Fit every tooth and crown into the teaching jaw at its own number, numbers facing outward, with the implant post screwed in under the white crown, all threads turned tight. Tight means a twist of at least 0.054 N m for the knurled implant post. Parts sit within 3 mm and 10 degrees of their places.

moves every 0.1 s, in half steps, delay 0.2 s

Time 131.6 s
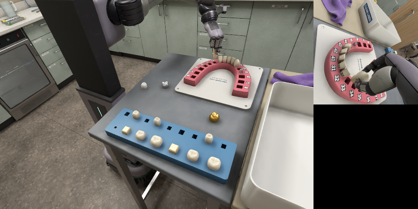C542 R552595429500600500520500402009t512524604i513553605m506538553r492536546e505549514

hold
hold
hold
hold
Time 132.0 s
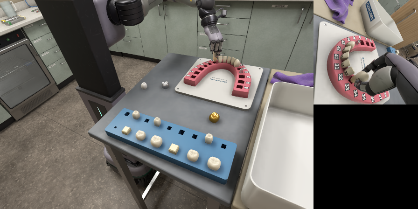C542 R552598429500600500520500402009t512524604i513553605m506538553r492536546e505550514

hold
R497498500
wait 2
R496500498500498500500
R496500498500496497500
R495502496500494497500
R495502496499494496500t502511498
R496506498
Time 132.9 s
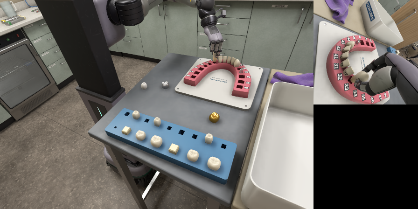C542 R552598429500600500521500402009t512524604i513553605m506538553r492536546e505550514

R497510500
R498516501
R498518501e502516499
R497522500
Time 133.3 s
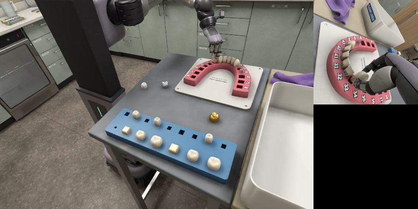C542 R551599428502600500523499403009t513524605i513553605m506538553r492536546e505549514

R497524500
R497522500
R500518500
R500510500
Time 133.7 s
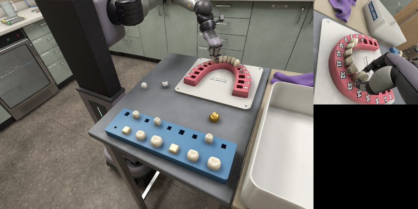C542 R551603428502600500523499403009t513524605i513553605m506538553r492536546e505552514

hold
R497502500
hold
hold
